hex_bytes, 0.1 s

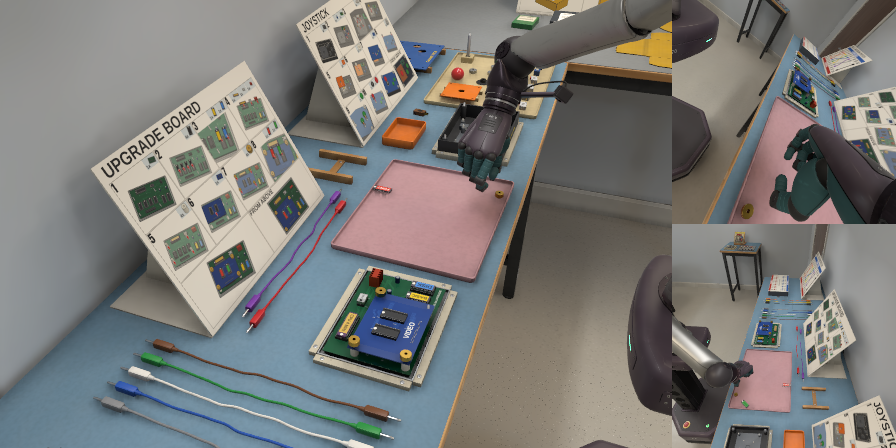R 263 636 1024, -1 100 -1, -55 -1 -84, 12, tips 17 27 106, 18 66 108, 7 44 75, -10 40 66, -21 39 60. Base. Camera 693, -2 57 82, 100 3 0

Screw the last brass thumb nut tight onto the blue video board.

80D77885D7F68007F5DED800800800800800800800800800800800800800800800800800800
